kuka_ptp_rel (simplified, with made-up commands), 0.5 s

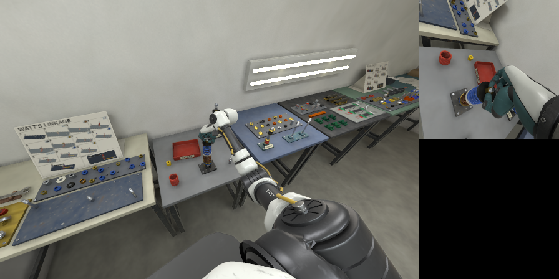R joints 31 26 85 44 -85 -31, 558 -343 244, 0 -1 -100, 85 53 0, 5, tips 17 32 106, 18 60 108, 7 43 64, -9 41 57, -21 41 52. Torso joints 438. Base. Head -32 43. Camera 61 -49 807, 62 -39 -68, -53 -85 0

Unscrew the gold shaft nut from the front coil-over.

PTP_REL {A1 19.71, A2 -3.22, A3 -31.47, A4 4.39, A5 -17.36, A6 -46.83}
GRIP(0.0)
SET_middle({middle_x 0.0, middle_y 0.9, middle_z -0.5})
SET_ring({ring_x -0.3, ring_y 1.2, ring_z -0.6})
SET_little({little_x -0.2, little_y 0.8, little_z -1.7})
